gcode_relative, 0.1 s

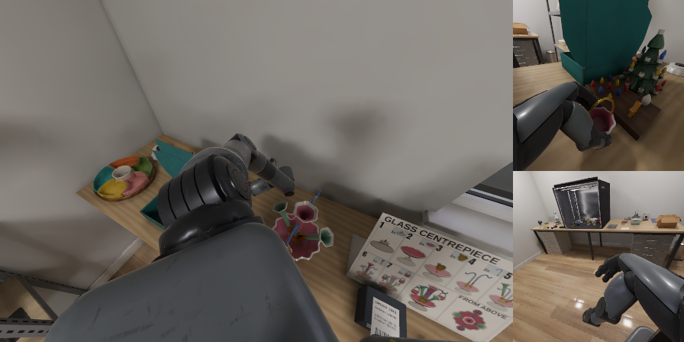R 179 -224 295, 41 -51 -75, -79 -62 -1, 68, tips 16 4 123, 27 89 125, 6 89 125, -13 40 66. L 289 602 46, -18 64 -75, 96 27 0, 44, tips 16 -14 123, 26 -75 125, 6 -75 124, -13 -40 61. Base. Head 65 48. Camera 84 72 798, 28 61 -74, 91 -42 0

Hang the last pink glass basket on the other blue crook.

T1 G91 G1 X0.0 Y0.0 Z0.0 A0.0 B0.0 C0.0 S68.8
T2 G91 G1 X0.2 Y0.1 Z4.7 A0.0 B0.0 C0.0 S29.5
T2 M100 (ring) 0.0 0.0 -1.0
